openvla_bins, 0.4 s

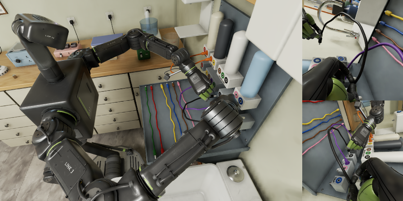R 257 62 533, 69 45 57, -11 -71 70, 0, tips 17 38 106, 19 53 108, 7 45 63, -10 43 56, -22 41 51. L 257 -13 746, 66 53 53, -10 -64 76, 0, tips 17 -38 107, 19 -53 108, 7 -45 63, -10 -43 55, -22 -42 50. Base. Camera 676, -9 -69 -72

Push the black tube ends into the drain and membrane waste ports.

128 128 128 128 128 128 0 128 128 128 128 128 128 128 128 128 128 128 128 128 128 128 129 127 128 128 128 128 0 128 128 128 128 128 128 128 128 128 128 128 128 128 128 128 128 128 128
